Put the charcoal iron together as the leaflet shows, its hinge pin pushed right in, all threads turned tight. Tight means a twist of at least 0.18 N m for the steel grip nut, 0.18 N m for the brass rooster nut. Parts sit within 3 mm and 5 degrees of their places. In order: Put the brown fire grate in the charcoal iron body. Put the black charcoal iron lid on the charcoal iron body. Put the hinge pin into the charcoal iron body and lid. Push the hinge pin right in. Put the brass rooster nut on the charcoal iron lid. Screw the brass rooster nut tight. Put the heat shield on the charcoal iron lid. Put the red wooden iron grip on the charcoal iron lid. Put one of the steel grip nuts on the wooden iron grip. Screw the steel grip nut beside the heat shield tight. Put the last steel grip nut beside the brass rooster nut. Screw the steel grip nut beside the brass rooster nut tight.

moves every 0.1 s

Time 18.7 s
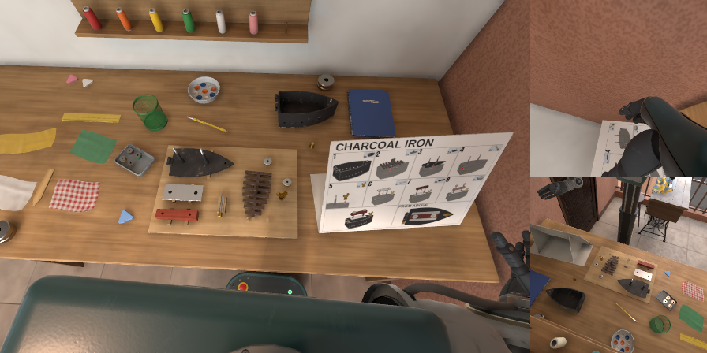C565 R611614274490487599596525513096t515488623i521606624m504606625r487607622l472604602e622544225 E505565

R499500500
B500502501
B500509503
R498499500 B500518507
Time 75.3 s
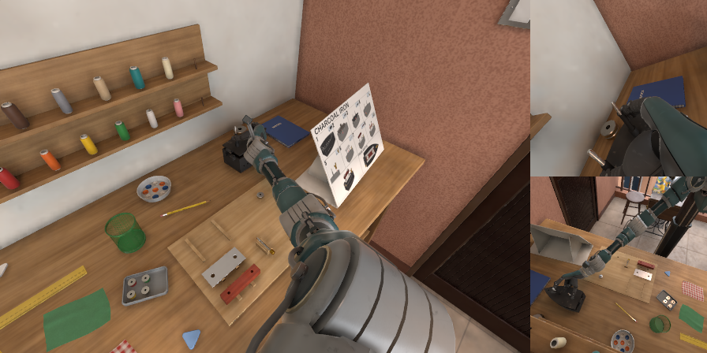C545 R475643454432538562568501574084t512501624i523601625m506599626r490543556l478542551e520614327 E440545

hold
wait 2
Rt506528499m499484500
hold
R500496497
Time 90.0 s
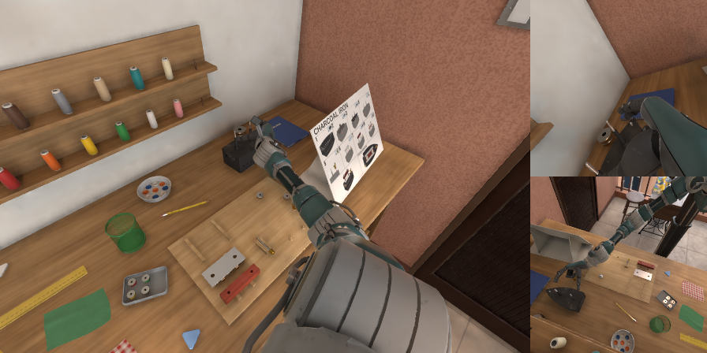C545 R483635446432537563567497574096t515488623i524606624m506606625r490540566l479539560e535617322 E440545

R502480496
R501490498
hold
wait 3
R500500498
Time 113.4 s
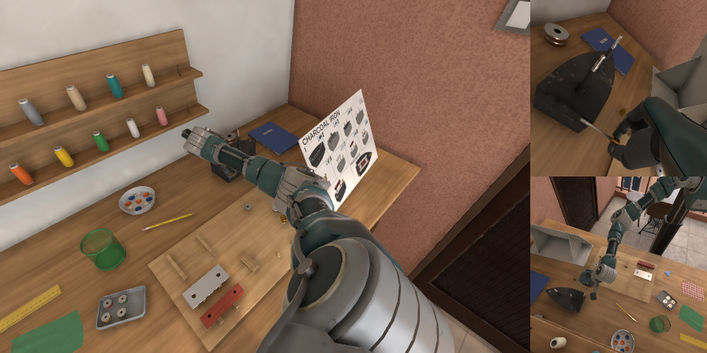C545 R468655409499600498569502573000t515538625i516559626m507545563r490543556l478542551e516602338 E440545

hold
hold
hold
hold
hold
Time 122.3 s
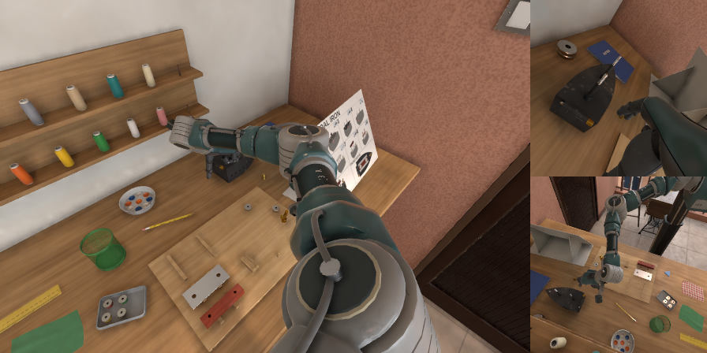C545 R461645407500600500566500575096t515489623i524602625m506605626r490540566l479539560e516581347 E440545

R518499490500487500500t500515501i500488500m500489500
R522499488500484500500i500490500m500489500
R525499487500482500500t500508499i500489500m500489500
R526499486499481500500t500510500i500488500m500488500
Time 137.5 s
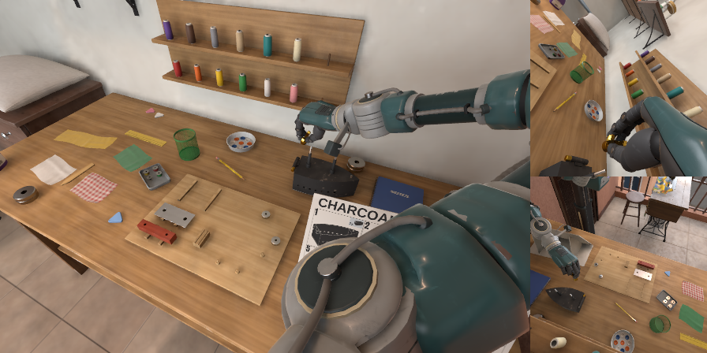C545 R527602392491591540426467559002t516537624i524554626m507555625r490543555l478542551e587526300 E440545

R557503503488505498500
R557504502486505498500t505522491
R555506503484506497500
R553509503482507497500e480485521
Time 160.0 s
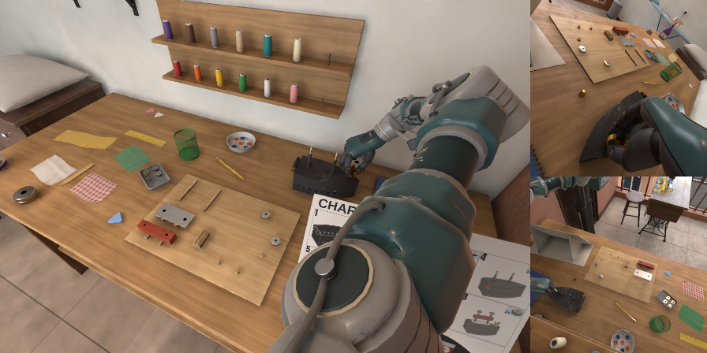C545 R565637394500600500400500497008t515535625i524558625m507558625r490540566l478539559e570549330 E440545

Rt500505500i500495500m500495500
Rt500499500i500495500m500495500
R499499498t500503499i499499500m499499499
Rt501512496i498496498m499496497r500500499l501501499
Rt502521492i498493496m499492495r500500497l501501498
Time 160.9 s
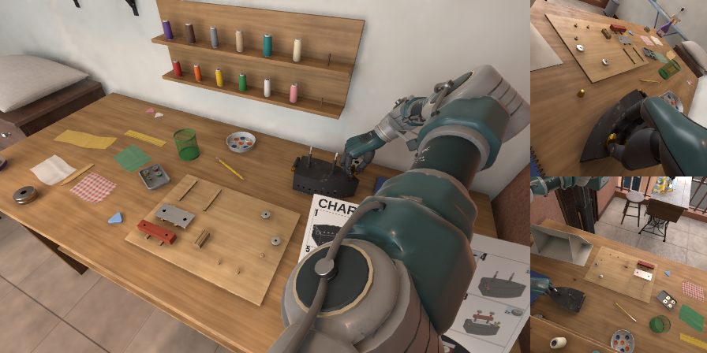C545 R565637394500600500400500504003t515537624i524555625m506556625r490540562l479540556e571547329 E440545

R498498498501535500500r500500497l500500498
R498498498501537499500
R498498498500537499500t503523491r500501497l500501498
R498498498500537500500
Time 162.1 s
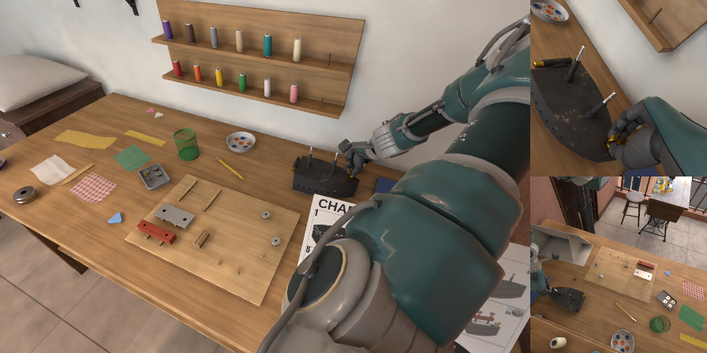C545 R564637394500600499500501600003t514538624i524555625m505557626r490542556l478542551e573524318 E440545

R499498498500537500500
R499498498500537499500
R500498498500537499500
R500498498500536499500
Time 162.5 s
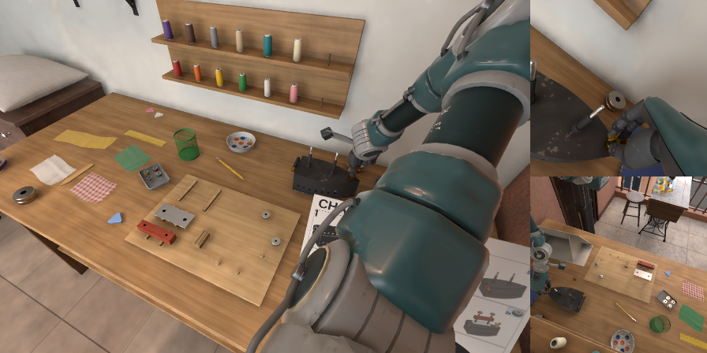C545 R564637394499600500544501590003t514538624i524555625m505557626r490542556l478542551e565521324 E440545

R500498498500536499500
R500498497500537499500
R500498497500537500500
R500498497500537500500
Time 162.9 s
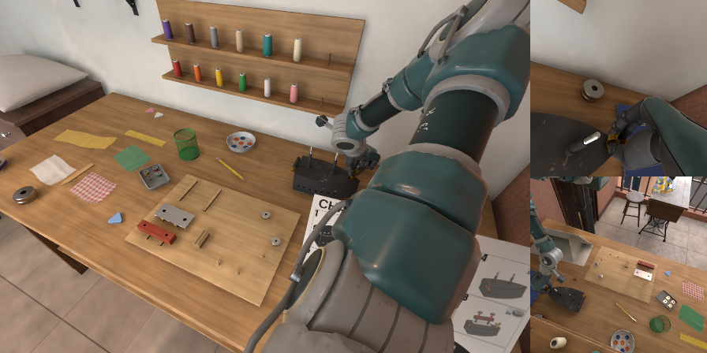C545 R565637394500600500586500552003t515538624i524555625m505557626r490542556l478542551e562526329 E440545

R500497498500537500500
R500497498499535499500
R499497498499523500500
hold
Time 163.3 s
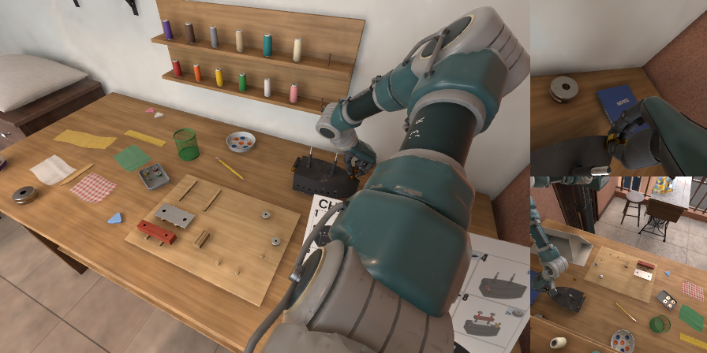C545 R565637394500600499600501510003t515538624i524555625m505556626r490542556l478542551e561533332 E440545

R499497498
hold
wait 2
Rt501511496i498494498m500493497
Rt501500500i500499500m500499500
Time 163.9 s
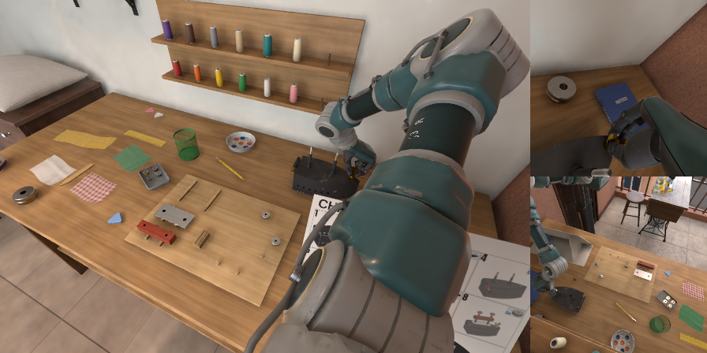C545 R565637394499600499600501508003t515538624i524556625m505557626r490542556l478542551e561533332 E440545

R499497499501500500500t500499500i500501500m500501500
Rt500498500i500501500m500501500
Ri500502499m500502499
Rt500497500i500502499m500502499
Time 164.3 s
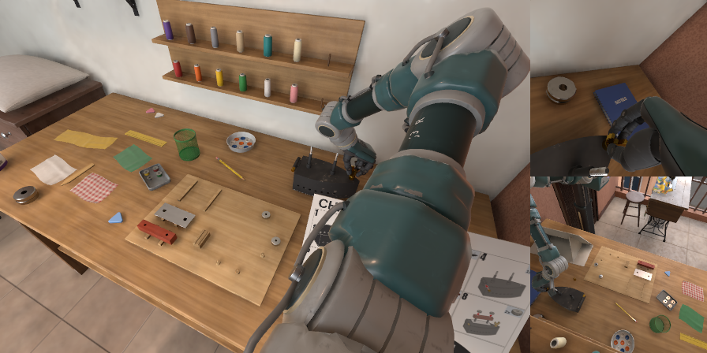C545 R565637395499600500600501508008t516536624i524558625m505559626r490542556l478542551e561533333 E440545

Rt500492500i500509499m500508499r500500503l500499503
R500500500t500492500m501508500r500499504
Ri499506501m501505500r500498507l501498506
Rt499497500
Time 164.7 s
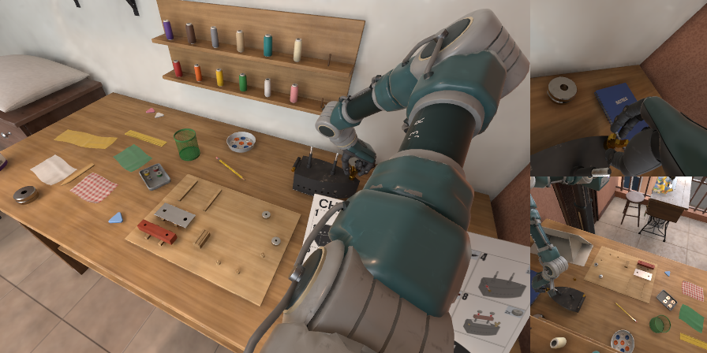C545 R565637395499600500600501508024t516528624i524567625m506567626r490540562l478540556e561533333 E440545

Rr500500504l500500503
Rr500500502l500500502
Rr500500502l500500502
Rr500500502
R500497498
R500492498
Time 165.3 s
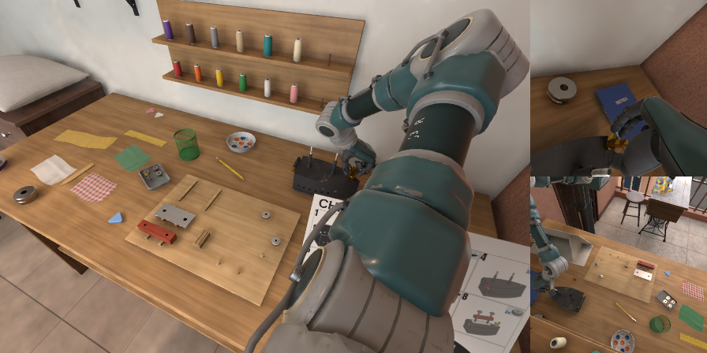C545 R565637395499600500600501508025t515527624i523567626m506567625r490540566l478539559e561533333 E440545

R500487499
R500483499
R498483496
R495485490
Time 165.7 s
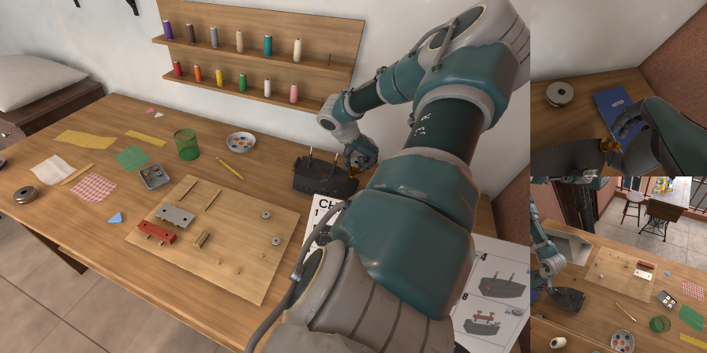C545 R565631394499600500600501508025t515527624i523567626m506567625r490541566l478539559e562529331 E440545

R495489489500488500500
R497494492500467500500
R500498496500451500500
R500500497499445501500
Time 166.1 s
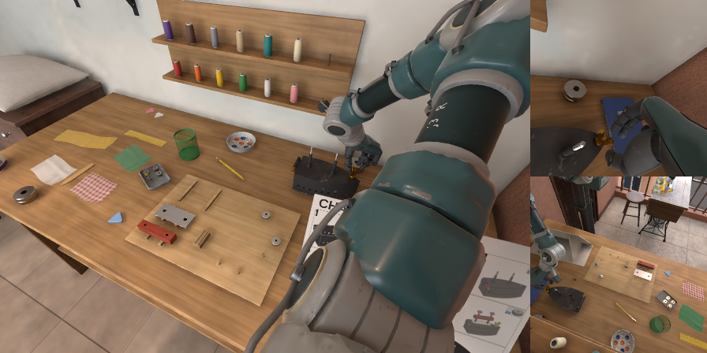C545 R564628392500600500589500545025t515527624i523567626m506567625r490541566l478539559e563520326 E440545

R499500498499444501500
R499499499500444501500
R498500499500443501500
R499500498500443501500
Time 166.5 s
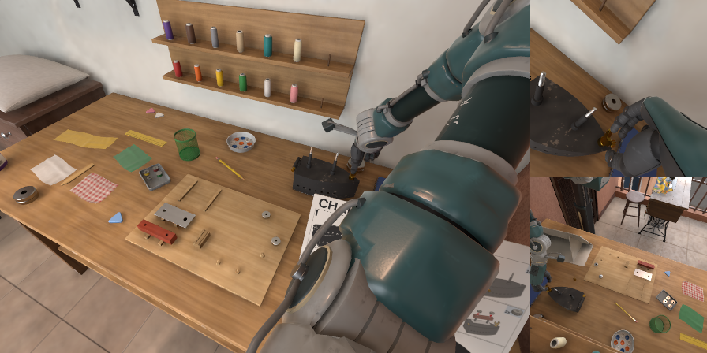C545 R563628392500600499541501591025t515527624i523567626m506567625r490541566l478539559e567515318 E440545

R499500498500443501500
R500500498500444501500
R499500499500444501500
R499500499500444501500
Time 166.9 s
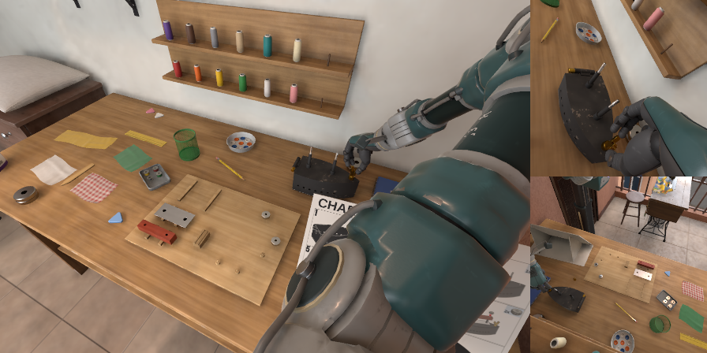C545 R563628391500600499455501589025t515527624i523567626m506567625r490541566l478539559e574520315 E440545

R499500499500443501500
R499500499500444501500
R499500500500444501500
R498499500500444500500
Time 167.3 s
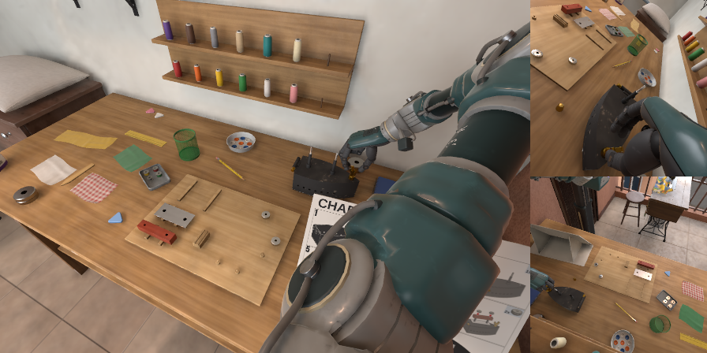C545 R563628391500600500405500531025t515527624i523567626m506567625r490541566l478539559e573531322 E440545

R499500502499456500500
R502502505499477500500
R504505507500493500500
R504509507
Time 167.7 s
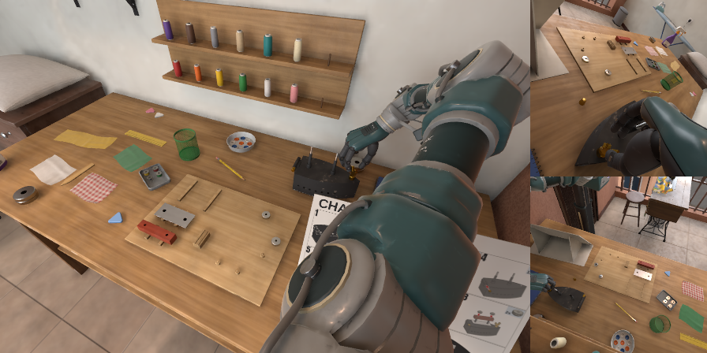C545 R564629392500600500400500492025t515527624i523567626m506567625r490541566l478539559e569541329 E440545

R502513504500500500500
R500515502
R499514500
R499510498
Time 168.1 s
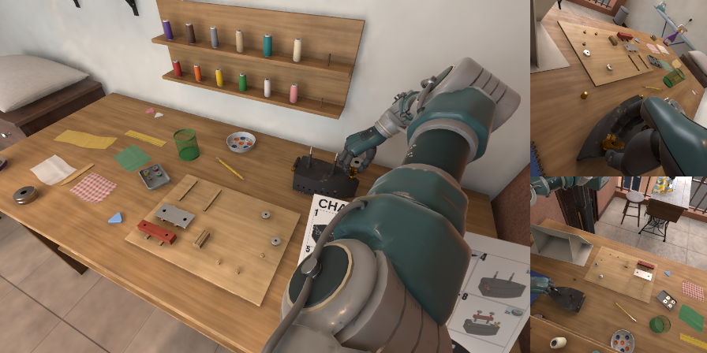C545 R565635394500600500400500491025t515527624i523567626m506567625r490541566l478539559e566547333 E440545

R499505498
R499502498
hold
hold
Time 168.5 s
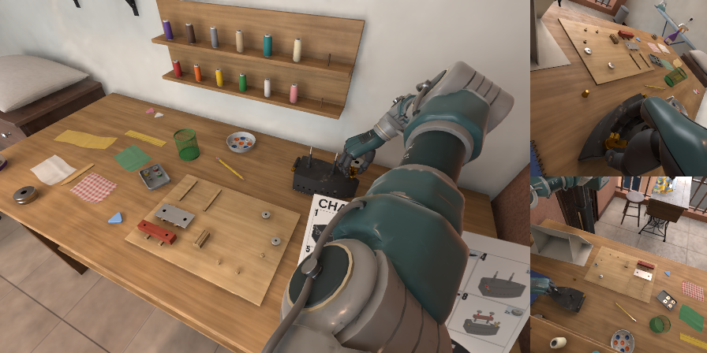C545 R565637394500600500400500491025t515527624i523567626m506567625r490541566l478539559e566548333 E440545

hold
Rt500505500i500494500m500495500
R499499497
Rt500505500i500493500m500495500
Rt500505500i500493500m500495500
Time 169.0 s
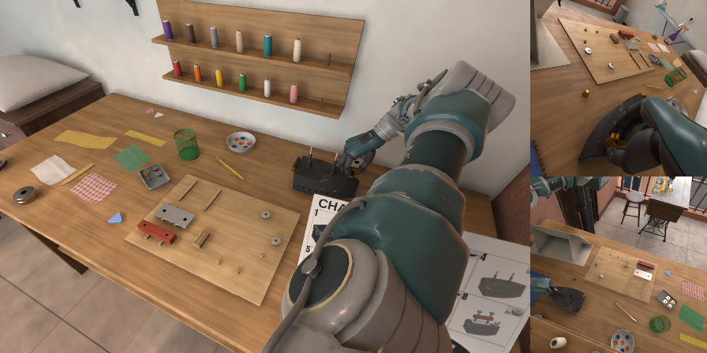C545 R565637394500600500400500491014t515532625i523560626m506561626r490541566l478539559e566548333 E440545

Rt500505500i500493500m501495500
Rt500505500i500493500m501495500
Rt500505500i500497499m500494500
Rt500500499m500494500
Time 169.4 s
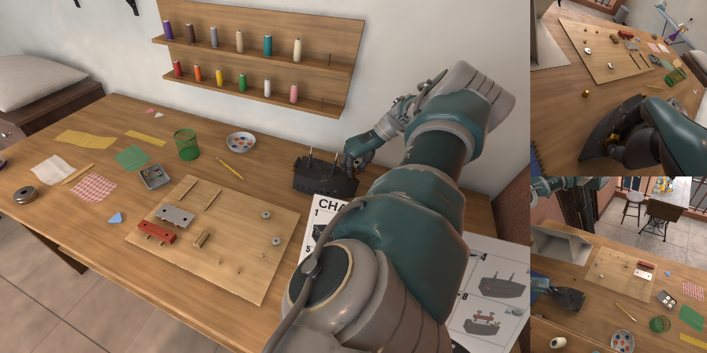C545 R565637394500600500400500491005t515536625i524555626m507556626r490541566l478539559e566548333 E440545

R499499498t501506498i499493498m499497498
Rt502515495i498489497m499494496r500500498l501500498
Rt503523491i497486495m499491494r500500497
R500499498500504500500t503524490m499490494l501500497
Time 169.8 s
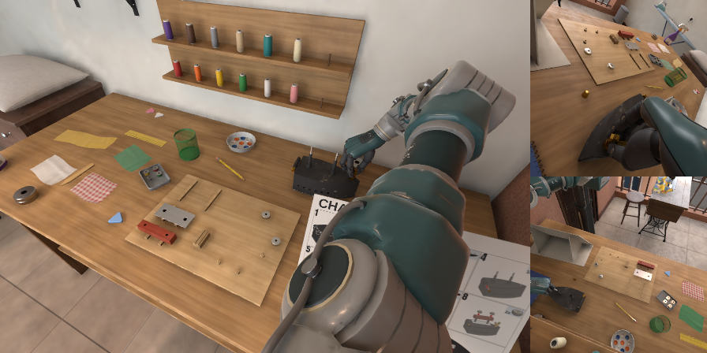C545 R565637394500600500400500492003t515537624i525554626m506555625r490541564l479539558e566548333 E440545

R499499498500520500500r500500497
R499499498500537499500r500500497l501500498e517477481
R499499498501547499500m500490495l500500498
R498499498501550500500r500500497l500500498
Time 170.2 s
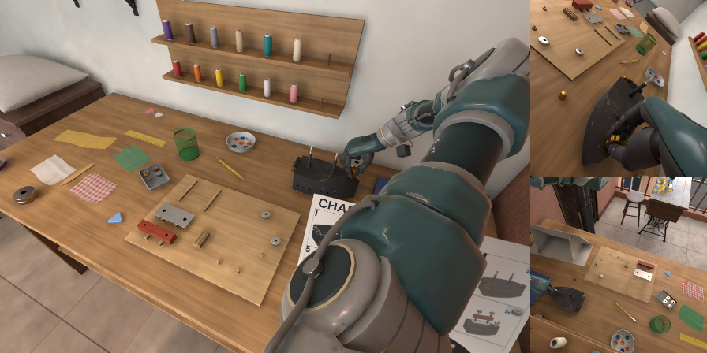C545 R564637394500600500409500541002t514537624i525553626m506556625r490540561l479540555e571539327 E440545

R498499498501550500500
R498499498500550500500r500501497l500501498
R498498498500550499500
R497498498500550499500
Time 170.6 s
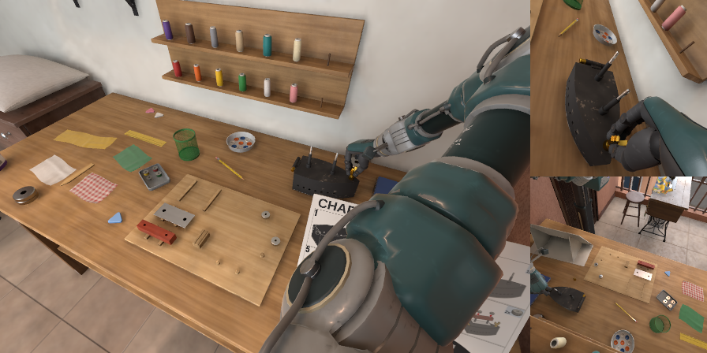C545 R564637394500600499449500586002t513537624i525552626m507557625r490541558l478540553e574528319 E440545

R497498498501550499500t506522491m499488494r500501498l500501498
R497498498501550500500
R497498499501550500500
R497498499500550500500r500502499
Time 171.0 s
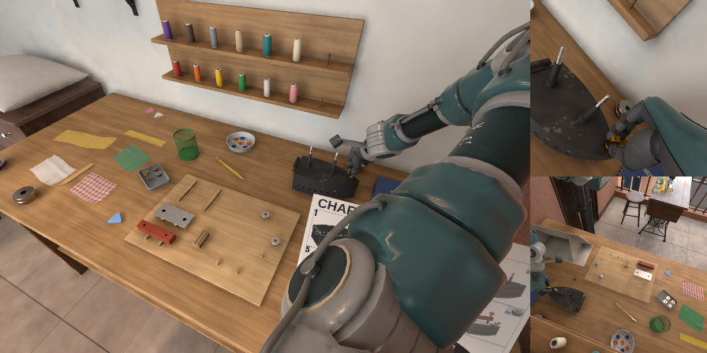C545 R564637394500600500525500597002t514537624i525553626m507557626r490542556l478541551e575526317 E440545

R497498499500550499500
R497498499500550499500
R497498499500550499500
R497498500500550500500
